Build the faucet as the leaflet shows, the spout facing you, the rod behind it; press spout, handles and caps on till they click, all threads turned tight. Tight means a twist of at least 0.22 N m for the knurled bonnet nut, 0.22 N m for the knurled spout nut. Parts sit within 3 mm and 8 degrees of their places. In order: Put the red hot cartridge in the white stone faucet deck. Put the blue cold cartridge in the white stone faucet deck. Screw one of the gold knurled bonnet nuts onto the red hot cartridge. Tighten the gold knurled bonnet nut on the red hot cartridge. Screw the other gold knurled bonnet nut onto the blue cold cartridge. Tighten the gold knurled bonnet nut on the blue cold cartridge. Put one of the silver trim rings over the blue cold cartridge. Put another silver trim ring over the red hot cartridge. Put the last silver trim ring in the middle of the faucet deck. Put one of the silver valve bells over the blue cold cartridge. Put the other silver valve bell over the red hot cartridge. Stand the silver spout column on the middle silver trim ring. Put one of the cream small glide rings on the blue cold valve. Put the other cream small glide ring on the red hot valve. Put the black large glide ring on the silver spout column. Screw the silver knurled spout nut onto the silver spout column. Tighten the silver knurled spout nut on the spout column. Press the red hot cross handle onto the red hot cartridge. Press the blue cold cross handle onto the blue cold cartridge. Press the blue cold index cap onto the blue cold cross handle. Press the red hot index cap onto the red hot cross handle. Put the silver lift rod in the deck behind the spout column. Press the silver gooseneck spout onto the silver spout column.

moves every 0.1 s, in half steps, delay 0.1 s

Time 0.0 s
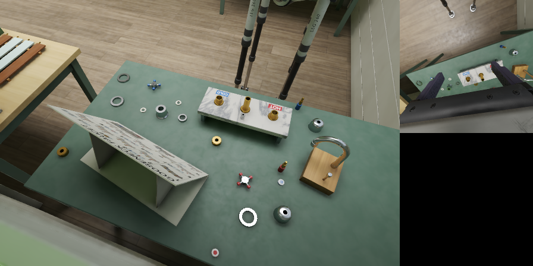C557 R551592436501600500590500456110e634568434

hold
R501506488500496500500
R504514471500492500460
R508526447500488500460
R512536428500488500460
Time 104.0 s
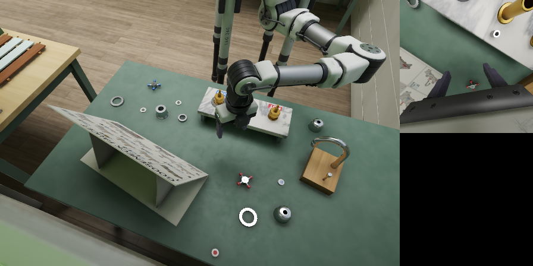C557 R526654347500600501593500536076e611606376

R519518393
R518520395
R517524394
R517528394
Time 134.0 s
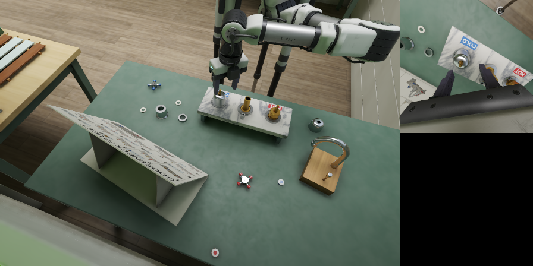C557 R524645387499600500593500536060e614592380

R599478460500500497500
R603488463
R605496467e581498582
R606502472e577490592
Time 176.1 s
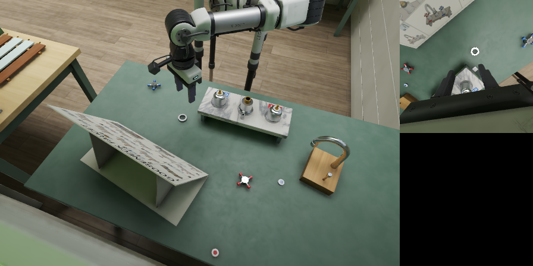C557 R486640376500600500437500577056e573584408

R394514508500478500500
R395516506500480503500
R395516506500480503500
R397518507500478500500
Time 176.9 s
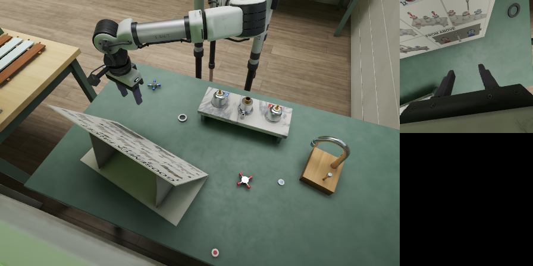C557 R440648379501600501415500553056e531584393

R398528506500478500500
R398532506499476502500
R399534507499476502500
R402538506499476502500
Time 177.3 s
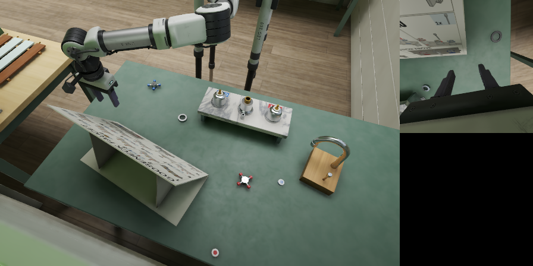C557 R417654380501600501407500537056e509588393

R405544506500474500500
R408552506500474500500
R419560504499472502500
R434566502499472502500
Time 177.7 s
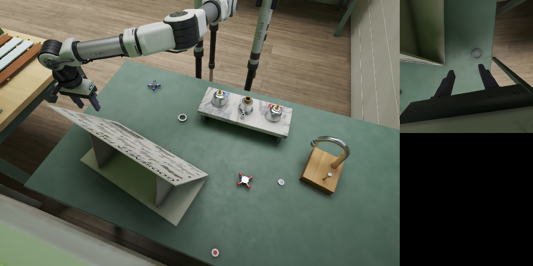C557 R397664381501600501402501518056e487596398

R460560501500480500500
R484546498500490500500
R500526497499496502500
hold
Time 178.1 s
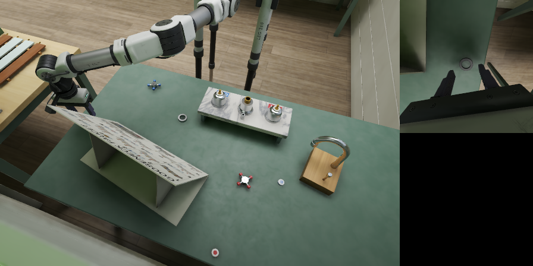C557 R390675381501600501400501505056e476604402

hold
hold
hold
R500514497
R499526494
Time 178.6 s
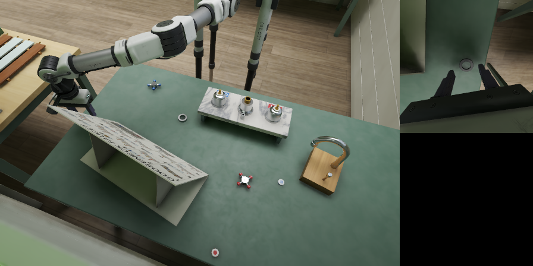C557 R390676381500600500400500505056e477604401

R499532494500498500500
R500528497500496500460
R500516500500500500460
R500506500500502500460
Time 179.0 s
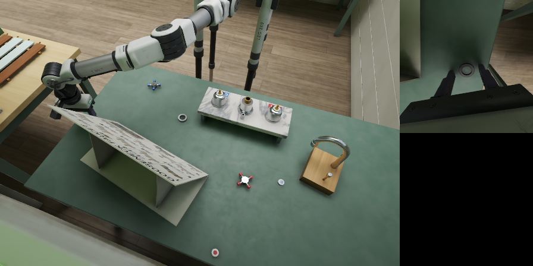C557 R390682380500600500400500504056e476608402

hold
R501500498500500500460
R501500498500500500490
R500500500500500500490
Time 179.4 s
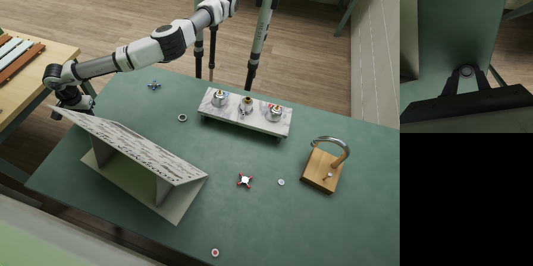C557 R390682380500600500400500505036e476608402

R500500500500500500490
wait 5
R500478500
R500452500
R502424501
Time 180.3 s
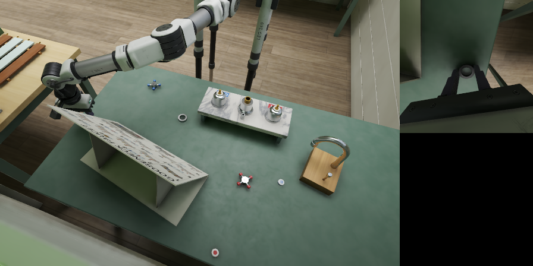C557 R390679380500600500400500505036e476607402

R506408502
R524404500
R547410499
R570420498500498500500
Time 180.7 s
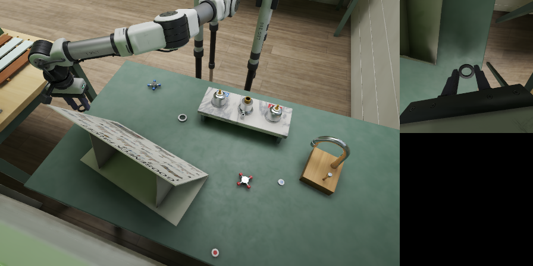C557 R393660380500600500400500505036e480597401

R583432500
R592446499501498498500
R597454498501498498500e597466481
R602460499501498498500e604490478
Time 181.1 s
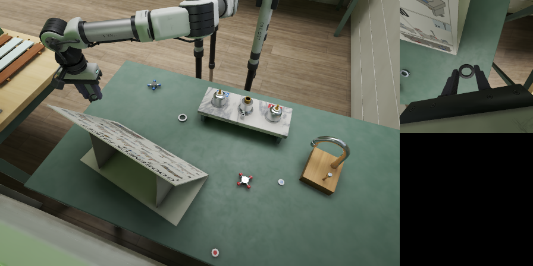C557 R411646380500600500400500503036e498586396

R604464498500498500500e603496483
R604470498501498498500
R604474498501498498500e600496498
R606476499501498498500e603514497
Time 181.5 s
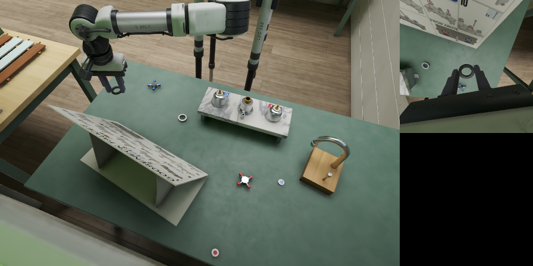C557 R434639381500600500400500502036e521583393

R607478498500498500500
R608482496500498500500
R607484498501498498500
R607486498501498498500
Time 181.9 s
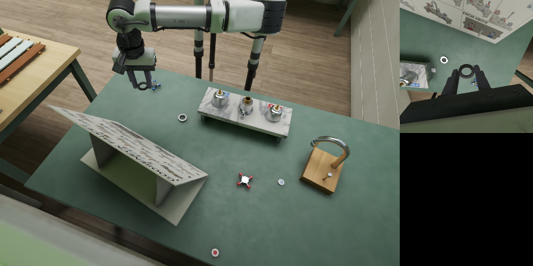C557 R457634381499600499400499500036e543583395

R609488499501498498500
R609492499
R609494499500498500500
R607496498500498500500e590518549
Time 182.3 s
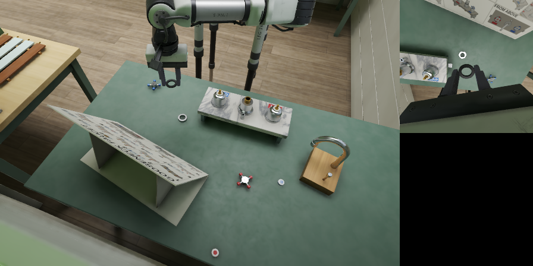C557 R480632381500600500400500499036e564583404

R609496499501498498500e584514555
R609500499501498498500e578502566
R607502498500498500500
R607506498500498500500
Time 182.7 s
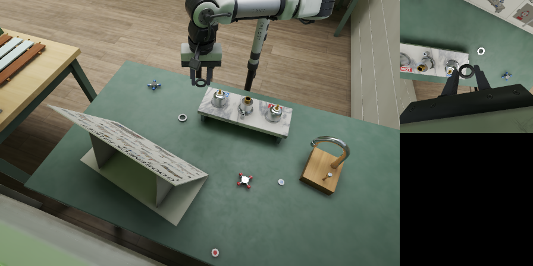C557 R504631381500600500400500497036e583585417

R607510498501496498500
R608518501
R605524501500498497500
R594536498498496499500
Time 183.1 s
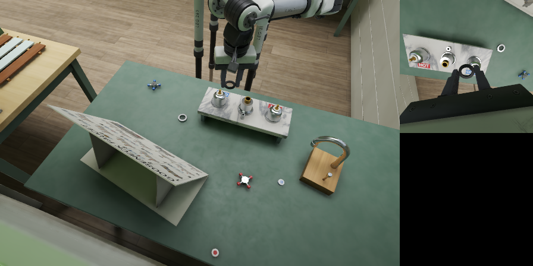C557 R527634381500600500400500495036e598590432

R580548498
R550550499
R520542500
R503524500
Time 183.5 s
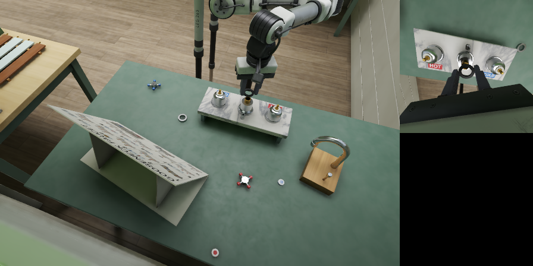C557 R541644381500600500400500494036e606598443

R500508500
hold
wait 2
R498502499
R501506496
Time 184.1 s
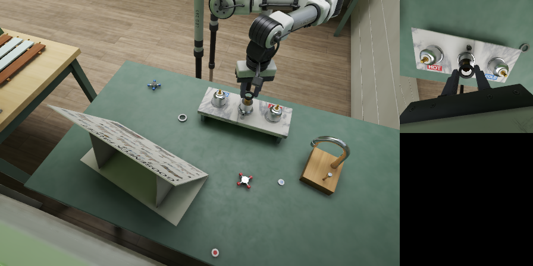C557 R541646381500600500400500494036e606599444

R501510496
R500512497
R500512500
R500510500
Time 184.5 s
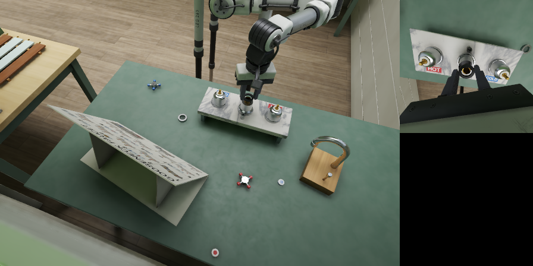C557 R541648381500600500400500494036e606600443

R500510500
R500512500
R500512500
R500512500
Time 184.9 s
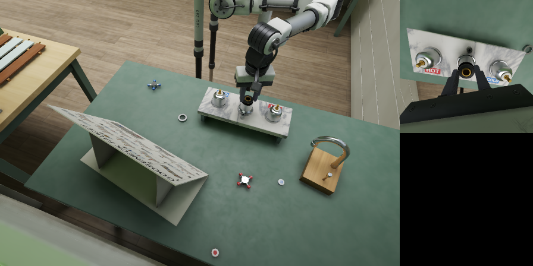C557 R541651381500600500400500494036e606601443

R500512500
hold
R500502500500498500513
hold
